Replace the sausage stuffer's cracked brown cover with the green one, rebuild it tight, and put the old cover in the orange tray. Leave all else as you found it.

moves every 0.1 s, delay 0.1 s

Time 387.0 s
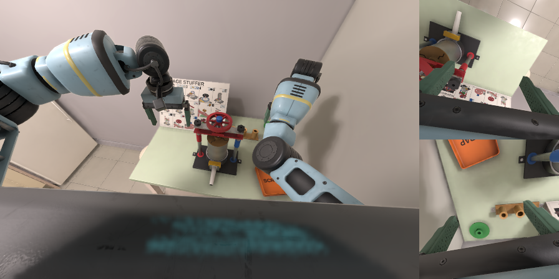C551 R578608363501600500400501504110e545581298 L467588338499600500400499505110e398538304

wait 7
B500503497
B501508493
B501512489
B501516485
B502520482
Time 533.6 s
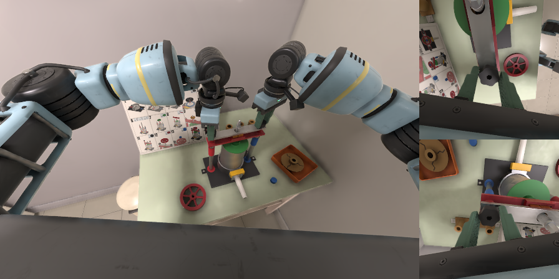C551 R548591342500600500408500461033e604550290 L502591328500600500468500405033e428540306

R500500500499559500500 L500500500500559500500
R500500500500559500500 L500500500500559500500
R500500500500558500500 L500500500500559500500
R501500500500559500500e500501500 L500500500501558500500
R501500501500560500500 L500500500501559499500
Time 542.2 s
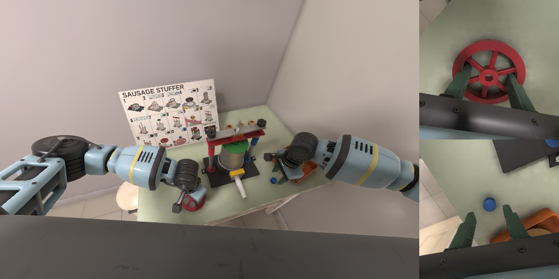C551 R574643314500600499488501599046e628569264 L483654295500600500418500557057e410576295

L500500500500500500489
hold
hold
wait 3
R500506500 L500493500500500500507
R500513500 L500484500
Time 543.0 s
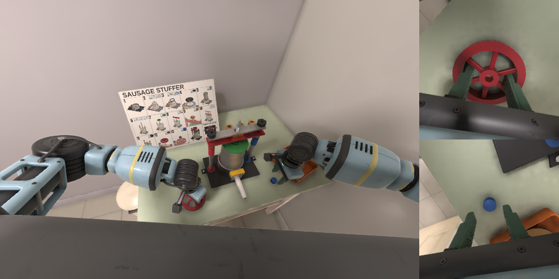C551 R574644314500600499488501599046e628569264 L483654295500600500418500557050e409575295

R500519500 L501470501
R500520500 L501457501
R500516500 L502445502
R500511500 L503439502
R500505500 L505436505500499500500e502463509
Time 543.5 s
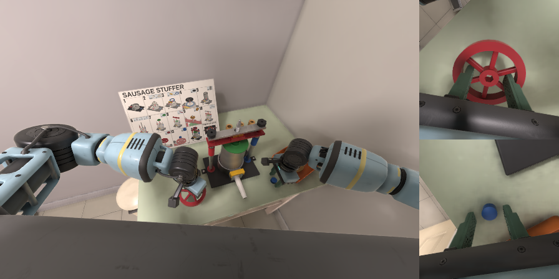C551 R574652314500600499488501599046e626573264 L484633296500600500418500557050e408563298

R500502499500500500460 L508436507500498500500
R500500500500500500460 L511437509499497500500
R500500500500500500460 L513438512499497500500
L517441516500496500500
L522444519500495500500
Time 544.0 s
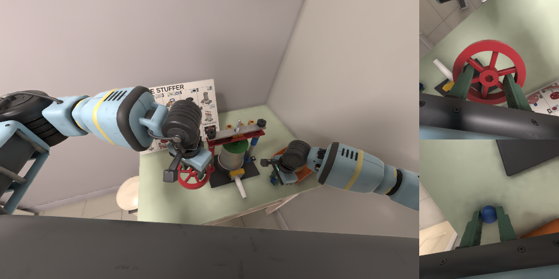C551 R574654314500600499488501599024e626573264 L489599301500600500415500553050e413545303

L527447524500494500500
R500500500 L531452529500493500500
L535462533500492500500
L539471536500491500500
L543482540500490500500
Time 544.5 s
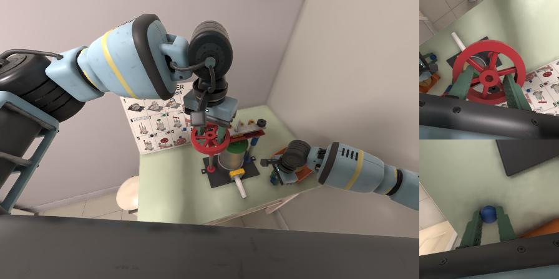C551 R574653314500600499488501599024e626573264 L505574316500600499409500542050e433532305

L544492541501489500500
L537504535501491500500
L528511527501493500500
L517514517
L508513509501498500500
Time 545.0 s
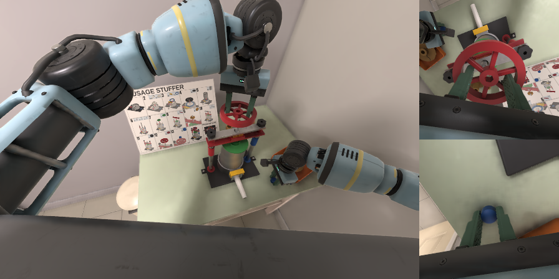C551 R574654314500600499488501599024e626573264 L523572333499600499404500527050e453531304

L502509504
hold
hold
hold
L500505499
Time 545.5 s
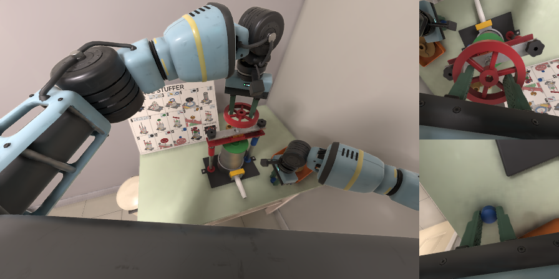C551 R574653314500600499488501599024e626573264 L525576335499600500403500526050e456532304

L499510499
L499513500
L500514500
L500514500
L500513500
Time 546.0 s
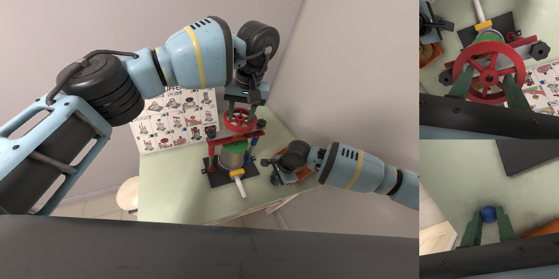C551 R574653314500600499488501599024e626573264 L525582335499600499403500526050e455535304

L500511500
L500508500
L500504500
hold
hold
L500502500500500500510
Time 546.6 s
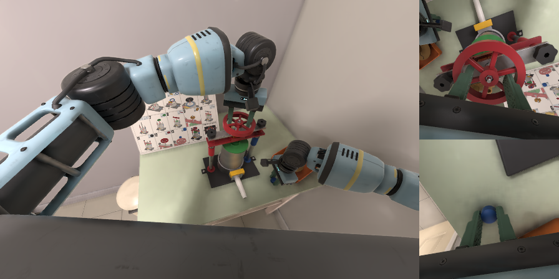C551 R574653314500600499488501599024e626573264 L525586335500600500403500526050e455538305

L500502500500500500508
hold
hold
R500496500 L500495500
R500491500 L500489500
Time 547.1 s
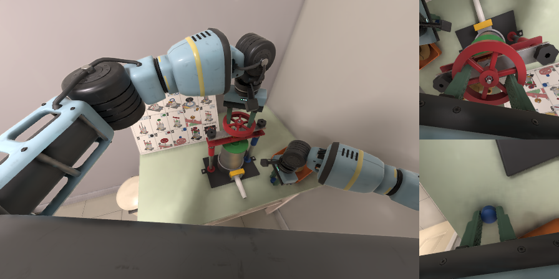C551 R574653314500600499488501599024e626573264 L525586335500600500403500526058e455537304

R500480500e505489500 L498482498
R500468500e507484500 L494476495
R498456501e507481500 L485474487500500500503
R496446502e506479502 L472477475
R493441504500499500500e503478505 L460483466e450489503
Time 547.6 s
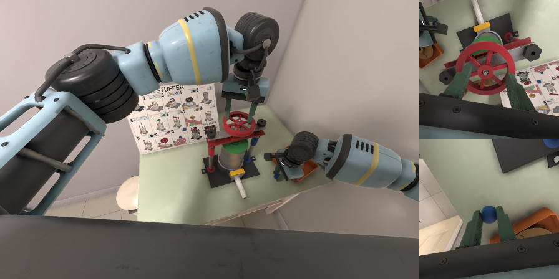C551 R573637315500600500488500599024e629565264 L521575331500600500403500526061e446532305

R490440505e500479509 L453488461
R486441507500498500500e495479514 L451491459500500500500
R483443508499497500500e490480518 L451497458
R479444510499497500500e485480522 L456498462
R475447512500497500500e481479525 L464500468
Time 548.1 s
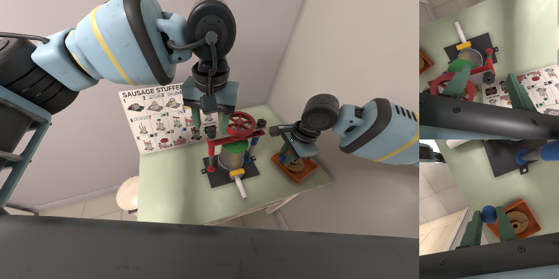C551 R567605318499600500485500599024e626554272 L497570310500600501403500526061e419529303

R470450513500496500500 L473501476
R467452515500496500500 L482500485
R463456517500496500500e466472529 L490500492
R459461519500495500500e462466528 L496501496
R455467521500494500500e458462525
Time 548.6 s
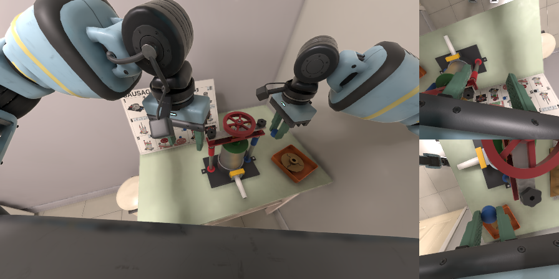C551 R551582325499600499479501598024e614544284 L486570301500600500403500526061e410530300

R453476521500494500500e456472522
R456485520501495500500e457484519
R465501516501496500500e466497514
R477508511501497500500
R490511505
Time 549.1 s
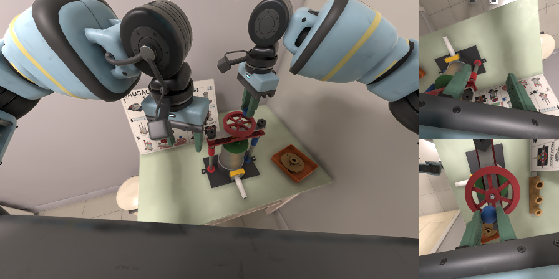C551 R527572336500600499469501595024e590532296 L486570300500600500403500526061e410530300

R497510501
R500505500
hold
hold
hold
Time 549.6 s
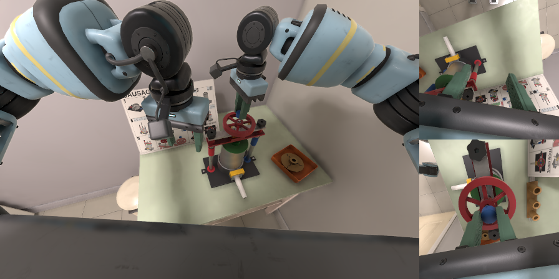C551 R525575336500600500468500595024e590534296 L486570300500600500403500526061e410530301

R501505498
R501510497
R501512498
R500511499
R500512500
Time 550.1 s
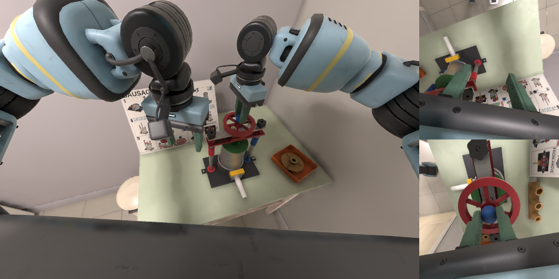C551 R526580336500600500468500595024e591536296 L486570300500600500403500526061e410530300

R500512500
R500512500
R500514500
hold
hold
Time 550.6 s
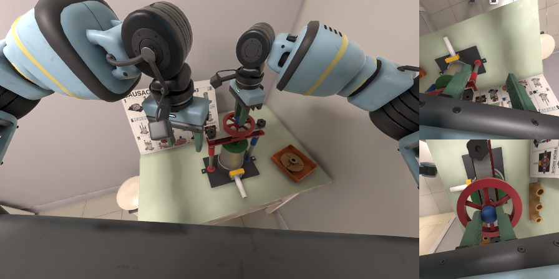C551 R526581336500600500468500595024e591537297 L486571301500600500403500526061e410530301

R501510501
R501505501
R501500501
R500496500
hold
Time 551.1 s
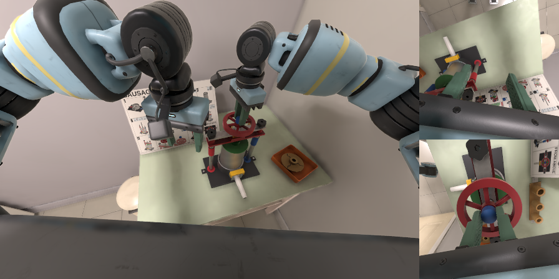C551 R526581335500600499468500595024e591537296 L486570300500600500403500526061e410530300

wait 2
R500498500
hold
R500499500
R500502500
R500503500
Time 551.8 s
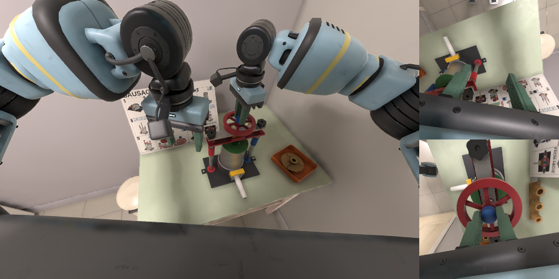C551 R526580335500600500468500595024e591537296 L486570300500600500403500526061e410530300

R500502500
R500501500500500500521
hold
hold
hold
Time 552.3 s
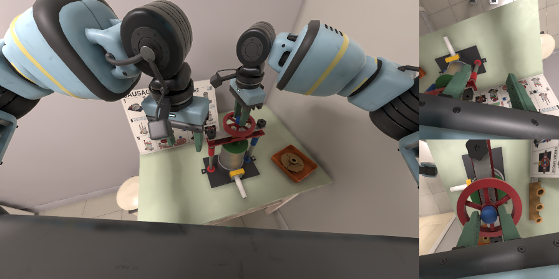C551 R526581336500600500468500595044e591537296 L486570300500600500403500526061e410530301

R500497500
R500491500
R502484499
R505477499e502486498
R515475498500500500515e511485494
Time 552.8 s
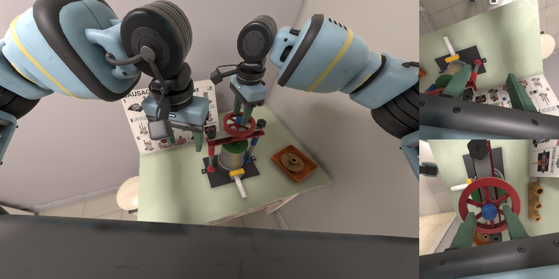C551 R526576335500600500468500595045e591534296 L486570300500600500403500526061e410530300

R532479495e524490489
R548486492e538496482
R559494489
R564499488
R563502489
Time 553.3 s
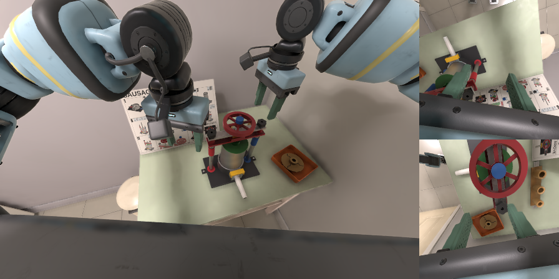C551 R549568332500600500468500595060e611532285 L486570300500600500403500526061e410530300

R558504490
R549505491
R538504493e523502477
R525503496
R515502498
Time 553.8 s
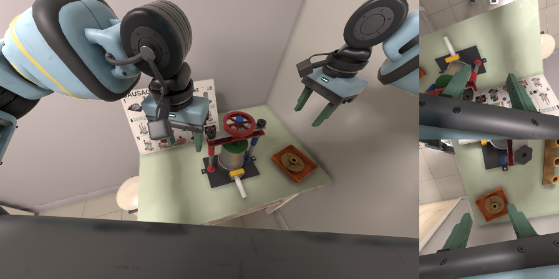C551 R573570327500600500468500595060e625535274 L486570300500600500403500526061e410530300

R506501499
hold
R500500500
hold
hold
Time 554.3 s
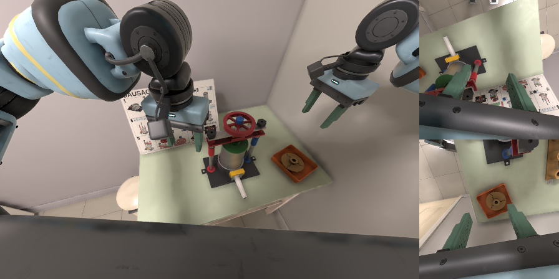C551 R578570326500600500468500595060e627535271 L486570300500600500403500526061e410530300

hold
hold
hold
hold
hold
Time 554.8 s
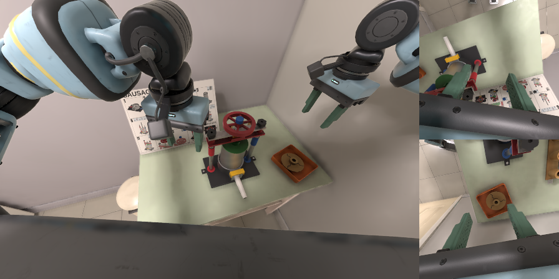C551 R578570326500600500468500595060e627535271 L486570300500600500403500526061e410530300

done
